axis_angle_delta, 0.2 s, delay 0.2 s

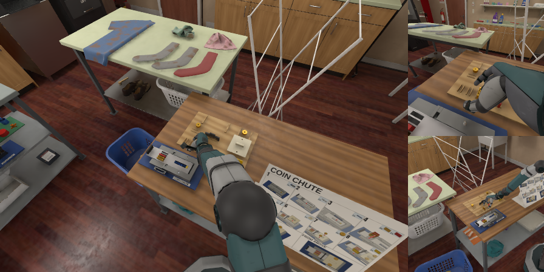R -70 718 90, -51 30 -81, 51 86 0, 30, tips 15 16 124, 15 78 125, 6 43 74. Base. Head 85 55. Camera -52 245 826, 5 57 -82, 100 -9 0

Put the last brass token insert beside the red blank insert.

position: -0.1 0.0 0.0; rotation: 0.07 -0.98 -0.20 0.1; gripper: 3.0; thumb: 0.0 0.0 0.0; index: 0.0 -0.1 0.0; middle: 0.0 0.0 0.0
base: 1.6 0.0 0.6
head: -0.1 0.0
